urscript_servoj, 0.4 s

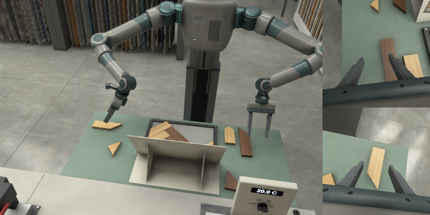R joints 62 58 -83 103 -130 98 134, 555 -495 926, 3 -49 -87, -100 -6 0, 77. L joints 74 60 -106 123 -144 64 83, 566 317 923, 47 1 -88, 4 -100 0, 76. Torso joints 838. Base. Camera 1749 7 1953, -78 -13 -61, -17 99 0
servoj([1.0792, 1.0073, -1.4429, 1.8048, -2.2660, 1.7124, 2.3439]) # right
rq_move(102) # right
servoj([1.2971, 1.0447, -1.8525, 2.1506, -2.5093, 1.1088, 1.4456]) # left
rq_move(103) # left
set_torso([0.838])
set_base([0.000, 0.000, 0.0000])

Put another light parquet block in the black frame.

servoj([1.0440, 1.0127, -1.4400, 1.7079, -2.2768, 1.6589, 2.3505]) # right
set_base([0.000, 0.000, -0.0006])
